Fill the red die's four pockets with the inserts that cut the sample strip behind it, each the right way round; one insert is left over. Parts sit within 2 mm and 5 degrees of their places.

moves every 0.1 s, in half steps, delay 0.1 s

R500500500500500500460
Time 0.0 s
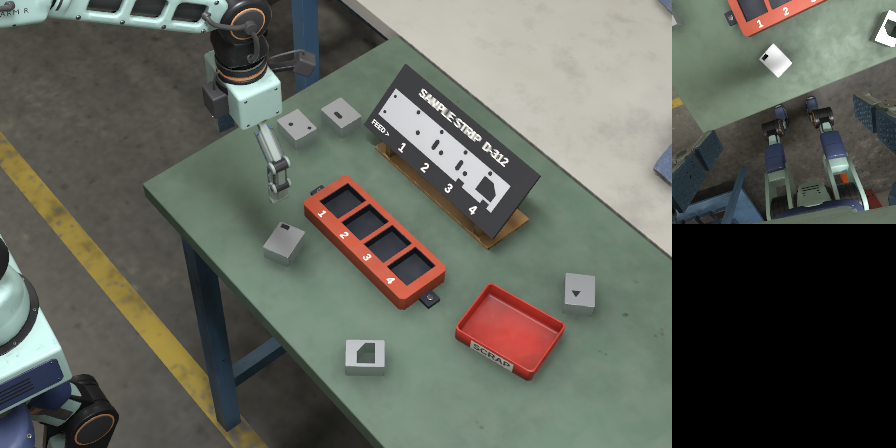C553 R468791502500600500552500415138e398685465

R502504509500500500460
R504512522500500500460
R509522544500500500460
R513532566500498500466
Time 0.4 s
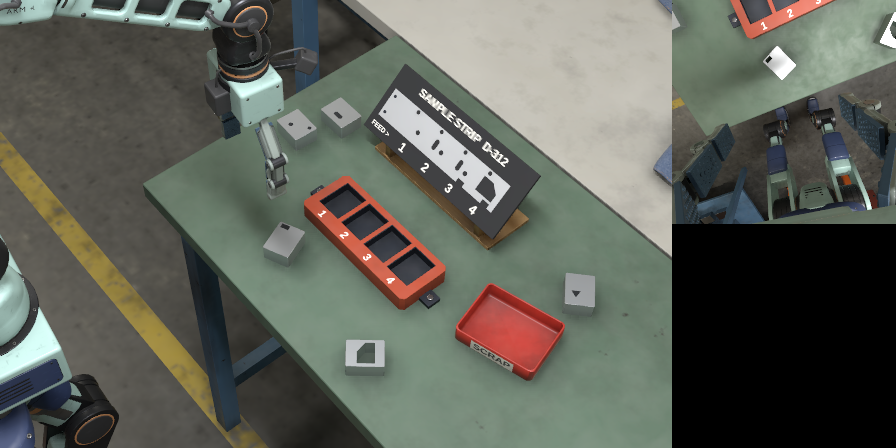C553 R469793506500600500552500415109e399685467

R517542583
R520550596500496500500
R519552602
R520554606502496499500
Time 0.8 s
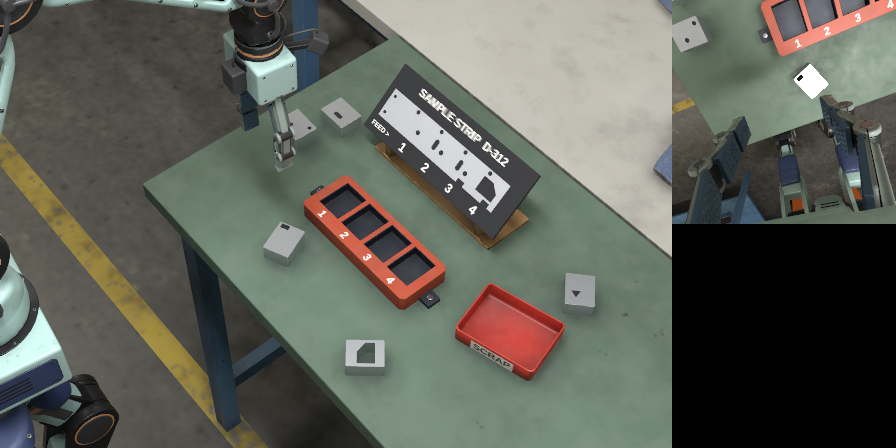C553 R472802525500600499554499416082e408690479

R520552604502494499500
R520552604503494500500
R522556602503496500500
R522558602503496498500
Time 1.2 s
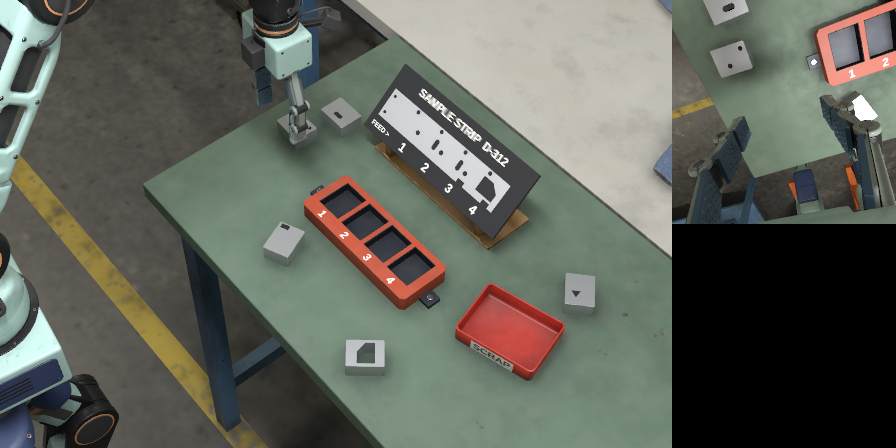C553 R476814548499600499557500418082e419702495

R519560592503496498500
R515562574
R511554550502498499500
R507542528
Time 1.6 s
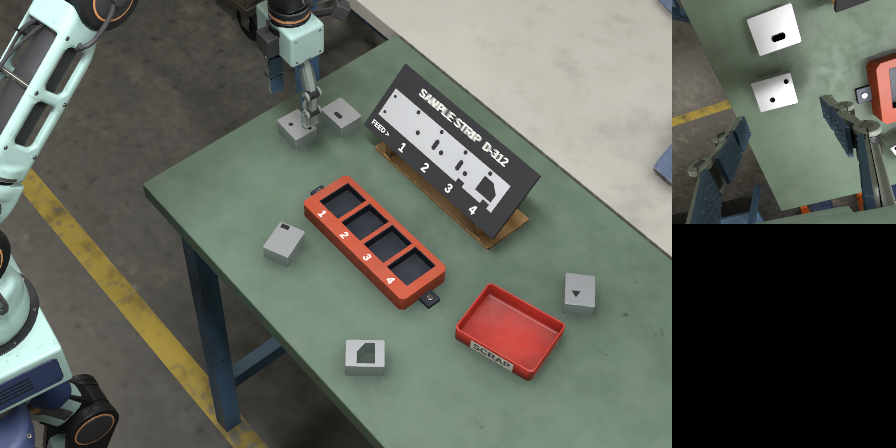C553 R480827566499600499559499419082e426717509

R505524509
R501510502
hold
hold
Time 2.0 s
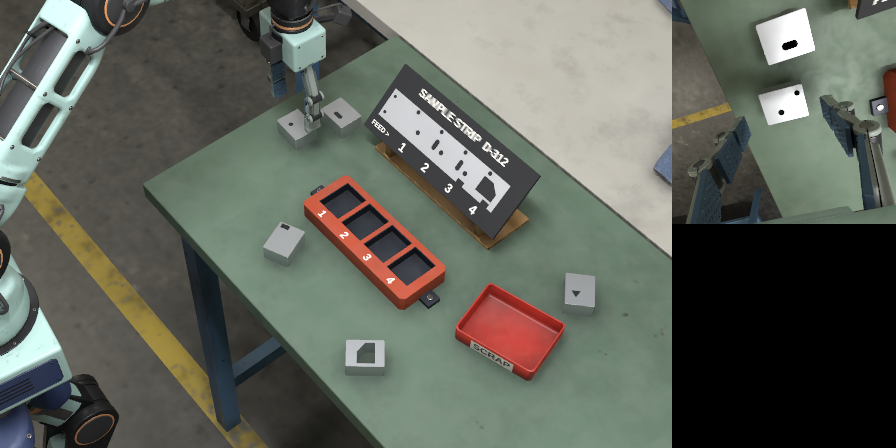C553 R480832569500600499560500420082e428723512

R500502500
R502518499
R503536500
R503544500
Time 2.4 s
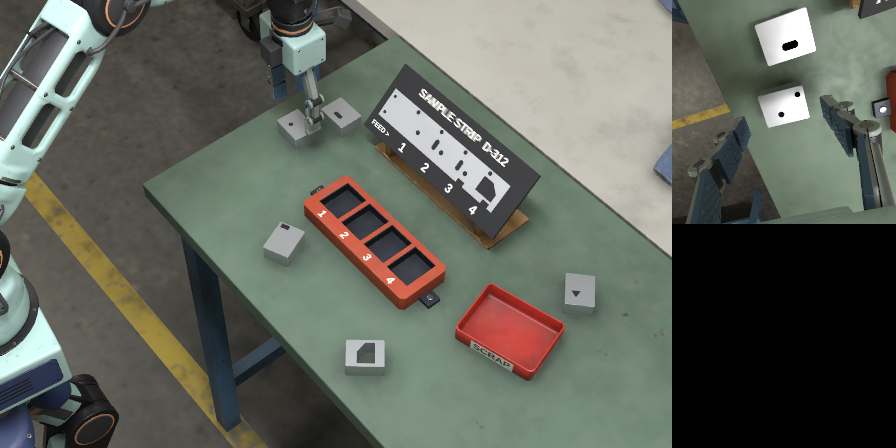C553 R480834569500600499560500420082e428723512

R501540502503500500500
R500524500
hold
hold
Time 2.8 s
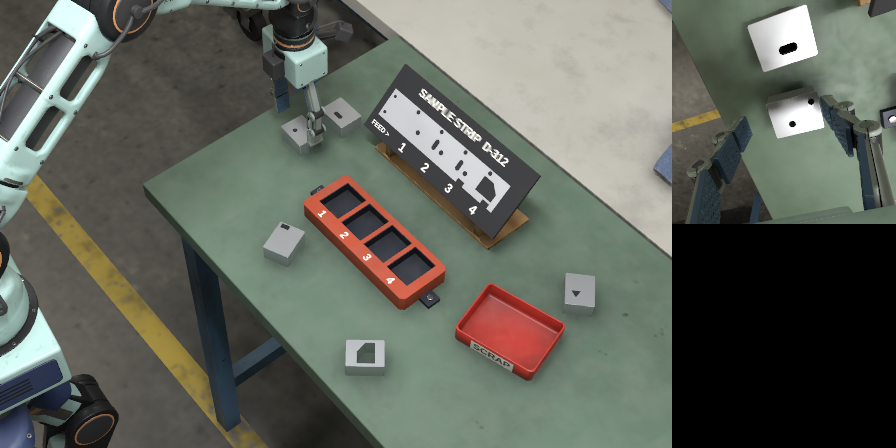C553 R481840568501600500559499419083e430726514

hold
R497496505
R495478504
R497450502
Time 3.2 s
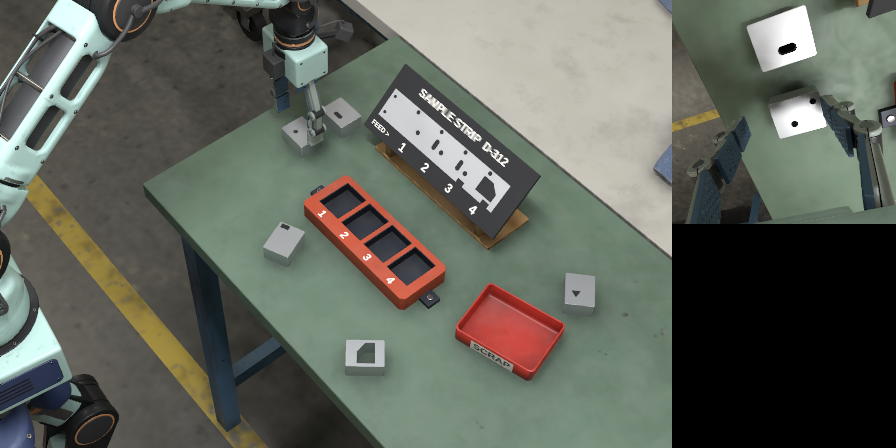C553 R481838569500600500559500420082e429725513

R503430498
R505434493500498500500
R505458491
R507492487
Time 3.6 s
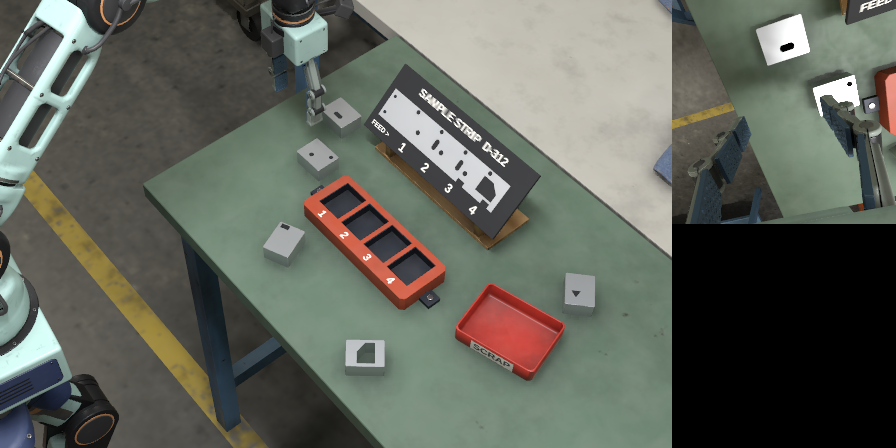C553 R481826568500600500560500420082e427720510

R507520487
R504534492
R503530498
R500520497
